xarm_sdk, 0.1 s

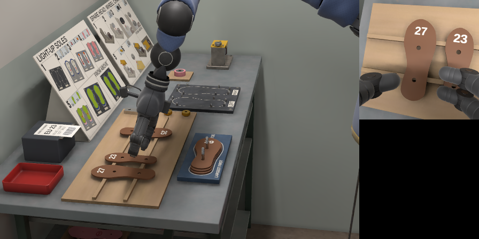R 783 -111 81, 34 6 -94, -26 -96 -15, 52, tips 0 -38 162, 15 36 164, -15 37 164. Camera 870 1295 789, -13 -90 -41, -99 16 -3
arm.set_servo_cartesian([782.9, -110.7, 80.9, -170.9, -18.1, -17.8])
arm.set_gripper_position(291)
arm.move_thumb(0.0, -38.0, 162.3)
arm.move_index(15.2, 36.5, 163.6)
arm.move_middle(-15.2, 36.9, 164.1)

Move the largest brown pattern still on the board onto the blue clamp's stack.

arm.set_servo_cartesian([783.7, -110.3, 80.7, -170.9, -18.4, -17.6])
arm.set_gripper_position(292)
arm.move_thumb(0.0, -37.8, 162.2)
arm.move_index(15.2, 35.9, 163.5)
arm.move_middle(-15.2, 36.8, 164.1)
